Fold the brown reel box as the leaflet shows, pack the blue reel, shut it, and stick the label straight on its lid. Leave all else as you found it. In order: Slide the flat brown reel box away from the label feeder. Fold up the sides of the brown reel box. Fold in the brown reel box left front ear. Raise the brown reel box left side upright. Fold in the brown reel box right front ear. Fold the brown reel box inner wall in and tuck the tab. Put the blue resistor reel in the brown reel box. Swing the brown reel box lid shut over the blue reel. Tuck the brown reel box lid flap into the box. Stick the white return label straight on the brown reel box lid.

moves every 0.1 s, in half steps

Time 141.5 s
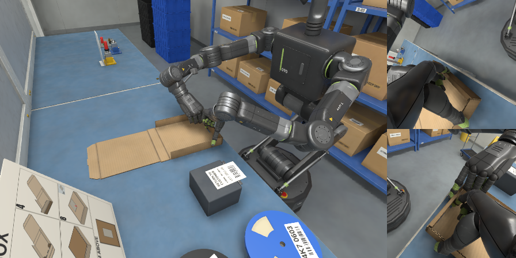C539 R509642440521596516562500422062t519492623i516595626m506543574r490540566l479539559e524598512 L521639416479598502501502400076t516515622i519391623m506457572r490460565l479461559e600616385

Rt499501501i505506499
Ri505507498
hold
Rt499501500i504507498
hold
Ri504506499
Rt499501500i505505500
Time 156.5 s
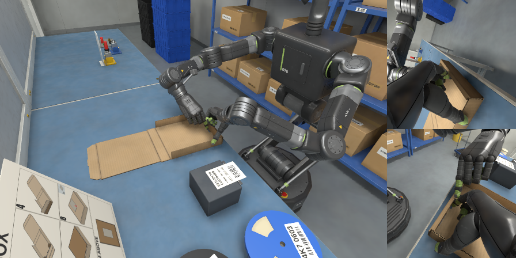C539 R510643440529594516555498416062t518492623i516595627m506543574r490540566l479539559e524600513 L521637416457590506507510401070t516511623i512396624m506457574r490460566l478461559e610623381

Li505499500
Ri500501500 Lt496492501
Ri499501500 L499512511i506502502
Li506505503
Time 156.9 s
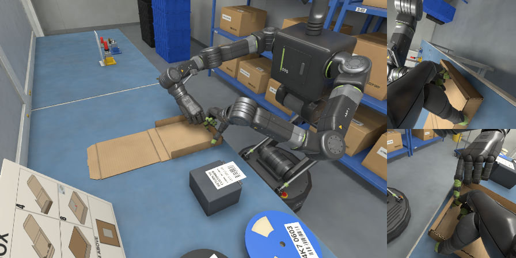C539 R510643440529594516555497416062t518492623i516595627m506543574r490540566l479539559e524600513 L521637416457590506507510401071t516511623i512393622m506457574r490460566l478461559e610623381

Rt497501501i499502499 Lt495494501i507506503
Ri499503499 L500508508499502498500t495494501i507504502
Ri499504499 L502502506512506499500t495495501i508505503
Rt498502500i499504499 L503500503514510498500t495494501i508505503
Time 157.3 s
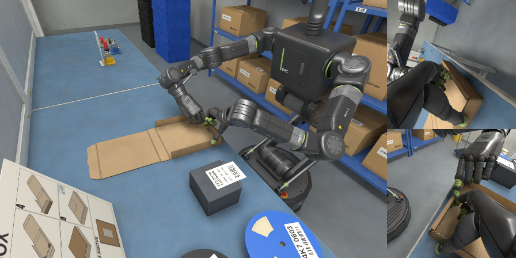C539 R510643441529594516555498416065t517490623i515597626m506543574r490540566l479539559e524600513 L520637416458590511506515401073t515513622i515395624m506457574r490460566l478461559e610623381

L505500503508512500500i506505502
L503500503502510499500i503504501
Ri500504499
Li501500500
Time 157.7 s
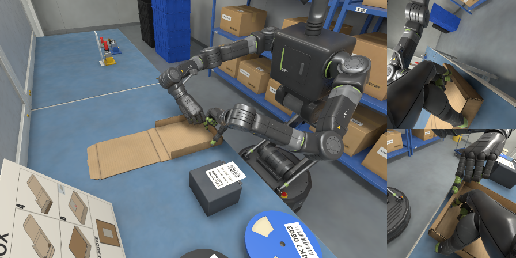C539 R510643440529594516555498416064t517491623i515597626m506543574r490540566l479539559e524600513 L521636416459589517501519402071t514514622i521400626m506457574r490460566l478461559e609623382

Li500498500
Li499497499
hold
Ri500505498 Lt497492501i498498499
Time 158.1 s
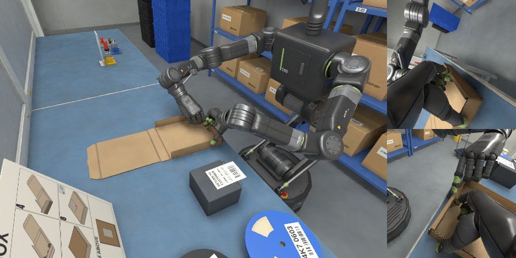C539 R510643440529594516555498416064t517491623i515597626m506543574r490540566l479539559e524600513 L521636416459590517501519402071t514514622i520397625m506457574r490460566l478461559e609623382

L502500506t498492502
Li498499500
Lt497492502i496500500
Ri500503500 Lt498492502i497500500
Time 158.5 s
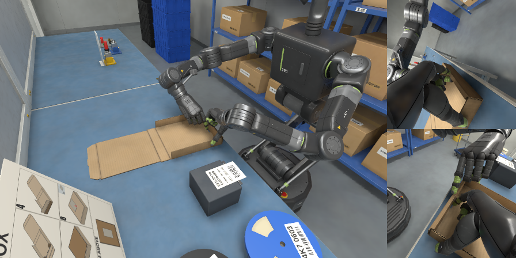C539 R510643440529594517555498416064t517491623i515598625m506543574r490540566l479539559e524600513 L521636416459590517501519402072t514513622i517396624m506457574r490460566l478461559e609623382

Ri500502500 Lt499492502
Ri500501500
Ri501501500
hold
Ri501500500
Lt500492502
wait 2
Ri501499500
hold
Ri501498501
hold
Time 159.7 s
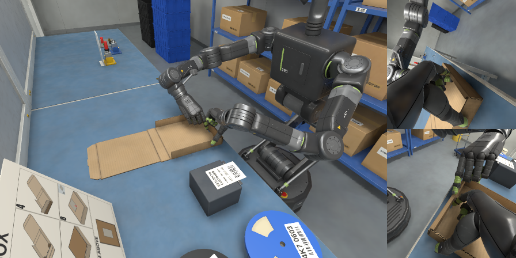C539 R510643440529594516554498416064t517491623i515598625m506543574r490540566l479539559e524600513 L521636416459590516501519402072t514513622i515396624m506457574r490460566l478461559e609623382

Ri501497501
Ri501497501 Lt500493502
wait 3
Lt500493501
Ri501498500
hold
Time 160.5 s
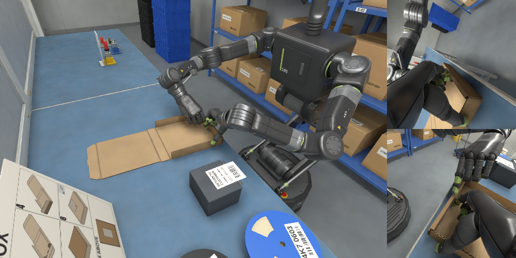C539 R510643440529594516554498416064t517491623i516597626m506543574r490540566l479539559e524600513 L521637416459590516501519402071t515512622i515396624m506457574r490460566l478461559e609623382

Ri501499500 Lt500493502
Rt497501500 Lt500497501
Ri501498501 Lt500493502
Lt500497500
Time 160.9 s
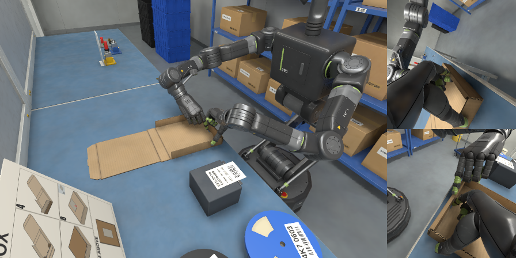C539 R510643440529594516554498416064t517491622i515597626m506543574r490540566l479539559e524600513 L521636416459590517501519402072t515514622i515396624m506457574r490460566l478461559e609623382

Ri501497501 Lt499496501
hold
Ri501498500 Lt500493502
Lt499495501
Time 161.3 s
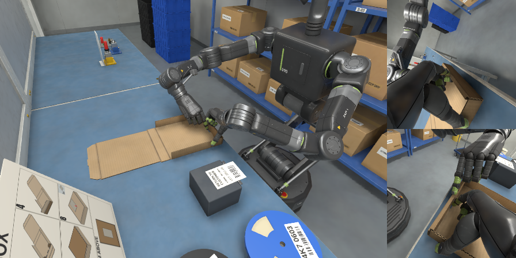C539 R510643440529594516554498416064t517491622i515597626m506543574r490540566l479539559e524600513 L521637416459590517501519402074t515515621i515396624m506457574r490460566l478461559e609623382

Lt499492502
Lt499497500
Lt499493501
Ri501497501 Lt499496500
Rt497502500 Lt499493502
Lt498497501
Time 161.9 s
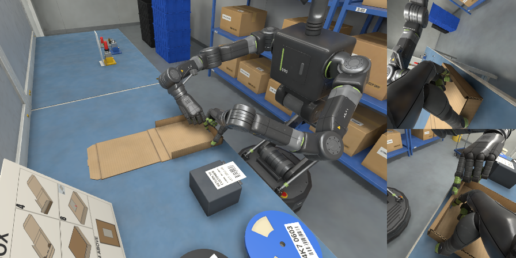C539 R510643440529594516554498416064t517491622i516597626m506543574r490540566l479539559e524600513 L521637416459590517501519402073t515514621i515396624m506457574r490460566l478461559e609623382

Ri500496501 Lt499493502
Lt498495501
Lt498492502
Lt498497500
Lt498493502
Ri501497500 Lt498497501
L499498504t498493502
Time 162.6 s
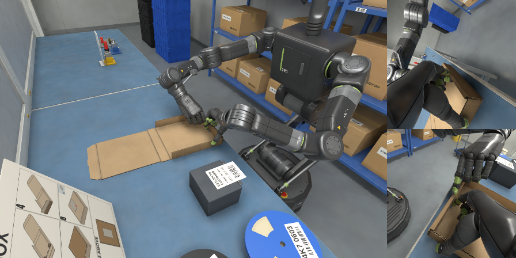C539 R510643440529594516554498416064t516491622i515597626m506543574r490540566l479539559e524600513 L521637416459590517501519402074t515515621i515396624m506457574r490460566l478461559e609623382

L494494502t498495501
Ri501497501 L492492500t498492502
Ri501496501 Lt496497500
L497496505t495494501
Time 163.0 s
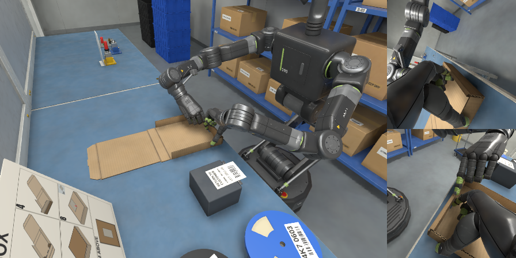C539 R510643440529594516554498416064t516491622i515597626m506543574r490540566l479539559e524600513 L520636416459590517501519402072t518513622i515396624m506457574r490460566l478461559e608623382

Ri501495501 Lt494497500
Lt494494501
Lt493497500
Ri501494501 Lt494494501
Lt493497500
Lt494494501
Lt493497500
Lt494494501
Lt493497500
Lt494494501
Lt494497500
Lt494494501
Lt494497500
Lt494494501
Lt494497500
Lt494494501
Lt494497500
Lt494494501
Lt494497500
Lt495494501
Lt494497500
Lt495494501
Lt494497500
Lt495494501
Lt494498500
Lt495494502
Lt494497500
Lt495493502
Lt495496501
Lt495493501
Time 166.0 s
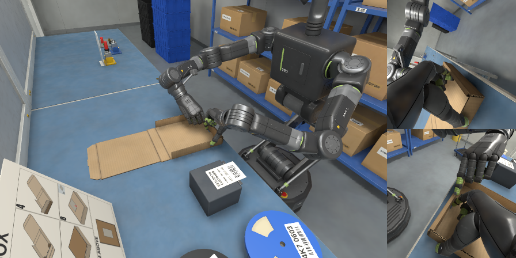C539 R510643440529594516554498416064t516491622i515596626m506543574r490540566l479539559e524600513 L520636415459590517501519402071t516513622i515396624m506457574r490460566l478461559e608623382

Lt495496500
Lt496493501
Lt495498500
Lt496495501
Lt496498500
Lt496495501
Lt496498500
Lt496494501
Lt496497500
L502498508t496494501
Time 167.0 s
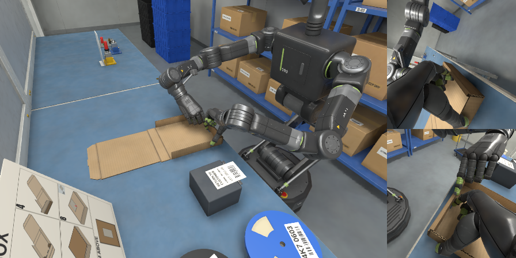C539 R510643440529594516554498416064t516491622i516596626m506543574r490540566l479539559e524600513 L520636415459590517501519402072t516513622i515396624m506457574r490460566l478461559e608623382

L506498509t496498500
L506504509t496494501
L504510507t497497500
L502514508t498494501
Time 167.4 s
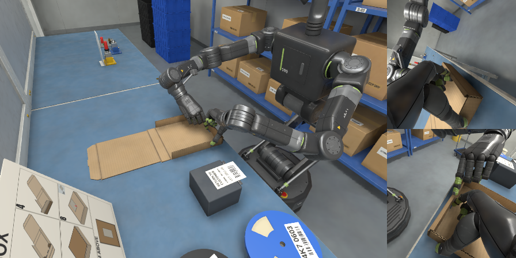C539 R510643440529594516554498416064t516491622i516596626m506543574r490540566l479539559e524600513 L521637416458589517501519402072t514513621i515395624m506457574r490460566l478461559e609623382

L502520508t498497500
L502520506t499494502
R507504502 Lt499497501
Lt500493502i503503502
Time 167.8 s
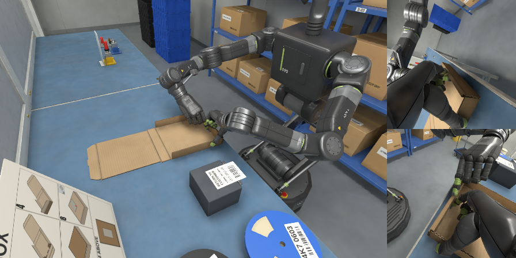C539 R510643440529594516554498416064t515491622i515596626m506543574r490540566l479539559e524600513 L521638416458589518501520402074t513514621i513393623m506457574r490460566l478461559e610624382

R509504504 L498514509t500496501i504504502
L498514509t500493502i504505503
R511504503 Lt500497501
Rt500502500 L500516508t500494501i504508503
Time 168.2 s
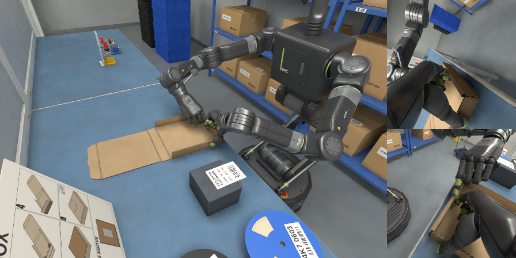C539 R510643440529594516554498416064t514491622i515596626m506543574r490540566l479539559e524600514 L521638416458589519501521402074t514513622i514392623m506457574r490460566l478461559e610625382

R511504503 Lt499497500
Lt500494501i505507503
Rt502501501 Lt500498500
Ri503496502 Lt500494502i505507503
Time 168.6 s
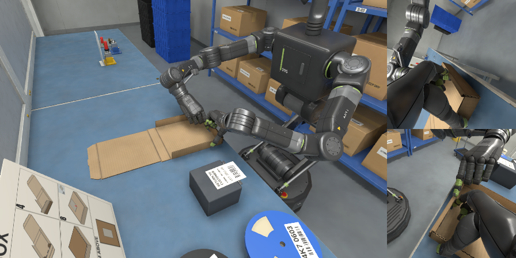C539 R511643441529594516554498416064t514490622i514595626m506543574r490540566l479539559e524601515 L521638416458589519500522402074t514514621i514393623m506457574r490460566l478461559e610625382

L500516506t499497500i505508503
Rt502502500 Lt500493502i505509503
Rt502502500i504496501 Lt500495501
Ri504498500 Lt500492502i505508503
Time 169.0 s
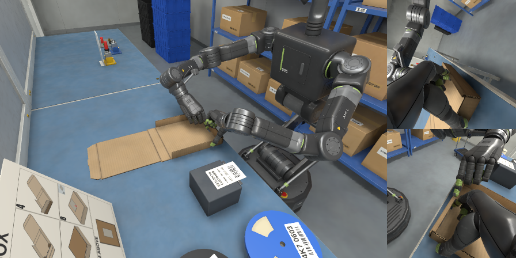C539 R511643441529594516554498416063t516491622i514595626m506543574r490540566l479539559e524601515 L521638416458588520500522402074t515514621i515395624m506457574r490460566l478461559e610625382

Rt502501500i504499500 Lt499495502
Ri504500500 Lt500491503
Rt502501501i504500501 Lt499494502
Ri505500501 Lt500490503
Lt499494501
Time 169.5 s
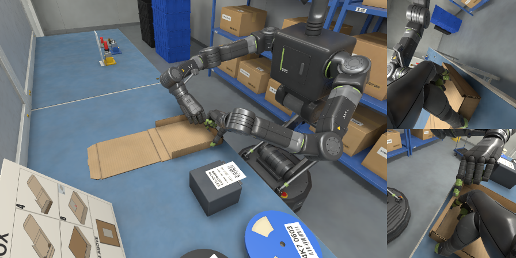C539 R511643441529594516554498416064t517490622i515595626m506543574r490540566l479539559e524601515 L521638416458589520501522402074t515514622i515394624m506457574r490460566l478461559e610625382

Ri505500500 Lt499491502
Ri505501500 Lt499495501
Lt499492502
L500514506t498496501
R508502500i505501500 L499508504t499492502
L499504504t498496501i504508503
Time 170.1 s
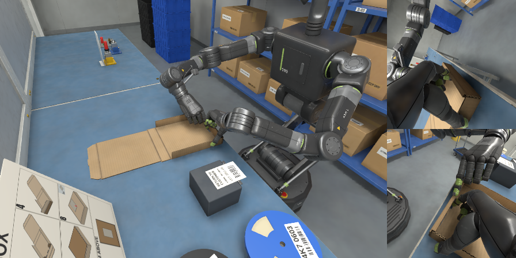C539 R510643441529594516554498416064t518491623i516597626m506543574r490540566l479539559e524600515 L521638416458589519501522402074t515514622i516395624m506457574r490460566l478461559e609625382

R508500500t500501500 L499498504t498493501
R506498498i504501500 L499494504t497497500
R503494497t500501500 L499488504t496493501i502508502
R501492498i502500500 L499488504t494497500i501508502
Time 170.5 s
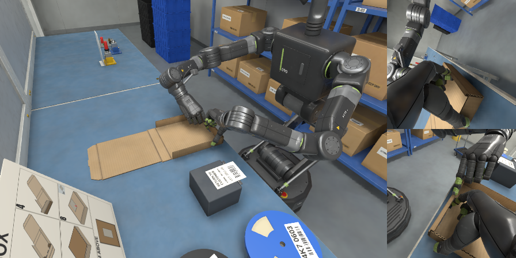C539 R510643440529594517554498416064t520491623i518597626m506543574r490540566l479539559e524600514 L520637416459589519501521402072t518514621i518397625m506457574r490460566l478461559e609624382

Lt495493501
Lt495496500i501505501
R506498500t498501500i500499500 Lt495493502i500504501
Ri500499501 Lt495497500i500503500
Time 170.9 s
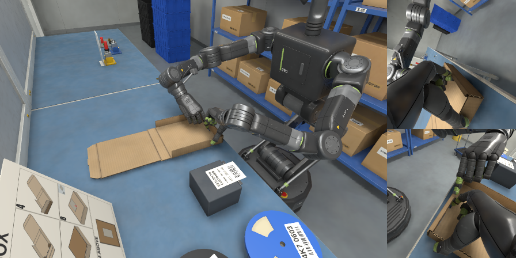C539 R510643440529594517554499416064t520491623i518596626m506543574r490540566l479539559e524600513 L520636416459589518501520402071t516514621i518400626m506457574r490460566l478461559e608623382

Ri500498501 Lt496493502i499502500
Rt498501500 Lt496495501i499500500
Rt498501500i500499500 Lt497492502i499499499
Rt497501500 Lt497495501i499498499
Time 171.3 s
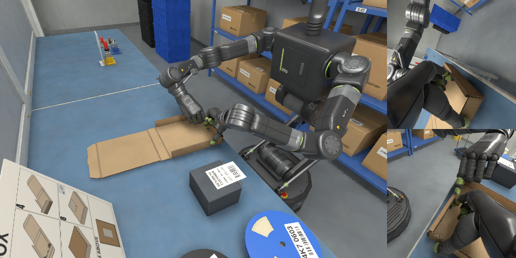C539 R510643440529594517555499416064t520491622i516595626m506543574r490540566l479539559e524600513 L520636416459589518501520402070t516514621i517401626m506457574r490460566l478461559e608623382

Ri500501500 Lt497493501i499497498
Lt496498500i499495498
Lt496495501i499493498
Ri501502499 Lt496499500i500493497
